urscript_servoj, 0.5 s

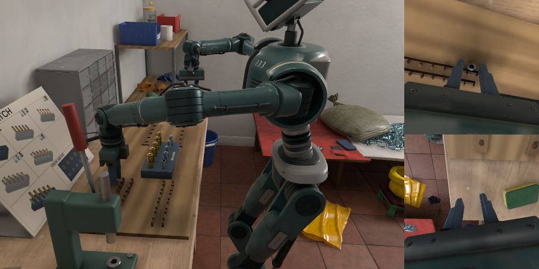R joints 94 79 -91 121 -88 91 -62, 366 -339 133, 1 1 -100, 97 26 1, 32. L joints 95 32 -115 75 -79 70 -141, 552 216 36, 0 0 -100, 0 -100 0, 30. Torso joints 431. Base. Camera 252 1066 598, 4 -90 -42, -100 -5 3
servoj([1.6350, 1.3711, -1.5893, 2.1147, -1.5360, 1.5941, -1.0868]) # right
rq_move(181) # right
servoj([1.6663, 0.5639, -2.0112, 1.3010, -1.3800, 1.2264, -2.4560]) # left
rq_move(185) # left
set_torso([0.431])
set_base([0.000, 0.000, 0.0000])

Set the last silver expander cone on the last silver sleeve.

servoj([1.6313, 1.3710, -1.5921, 2.1147, -1.5402, 1.5888, -1.0869]) # right
servoj([1.6601, 0.5599, -2.0198, 1.2986, -1.3811, 1.2132, -2.4550]) # left
rq_move(255) # left
set_torso([0.433])
set_base([0.000, 0.000, 0.0001])
